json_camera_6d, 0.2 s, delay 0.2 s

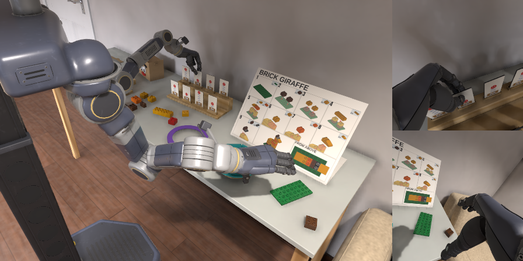R 184 107 736, 40 56 72, 89 -43 -16, 96, tips 15 -12 123, 21 106 124, 4 106 125, -13 107 122, -28 104 102. L 5 -294 1387, 34 86 38, -63 51 -58, 4, tips 15 -36 124, 24 -54 126, 6 -57 126, -10 -40 66, -21 -39 60. Camera 710, 1 -82 -58
{"right": {"position": [0.184, 0.107, 0.736], "rotation": [-0.220, -0.709, 0.670, 0.889, -0.429, -0.162], "gripper": 0.096, "thumb": [0.015, -0.012, 0.123], "index": [0.021, 0.106, 0.124], "middle": [0.004, 0.106, 0.125], "ring": [-0.013, 0.107, 0.122], "little": [-0.028, 0.104, 0.102]}, "left": {"position": [0.005, -0.294, 1.387], "rotation": [0.693, 0.045, -0.719, -0.635, 0.511, -0.579], "gripper": 0.004, "thumb": [0.015, -0.036, 0.124], "index": [0.024, -0.054, 0.126], "middle": [0.006, -0.057, 0.126], "ring": [-0.010, -0.040, 0.066], "little": [-0.021, -0.039, 0.060]}}

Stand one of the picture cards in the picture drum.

{"right": {"position": [0.184, 0.107, 0.736], "rotation": [-0.220, -0.709, 0.670, 0.889, -0.429, -0.162], "gripper": 0.096, "thumb": [0.015, -0.012, 0.123], "index": [0.021, 0.106, 0.124], "middle": [0.004, 0.106, 0.125], "ring": [-0.013, 0.107, 0.122], "little": [-0.028, 0.104, 0.102]}, "left": {"position": [0.005, -0.290, 1.389], "rotation": [0.693, 0.046, -0.719, -0.634, 0.512, -0.579], "gripper": 0.000, "thumb": [0.016, -0.046, 0.122], "index": [0.023, -0.048, 0.124], "middle": [0.006, -0.052, 0.124], "ring": [-0.010, -0.040, 0.064], "little": [-0.021, -0.039, 0.059]}}
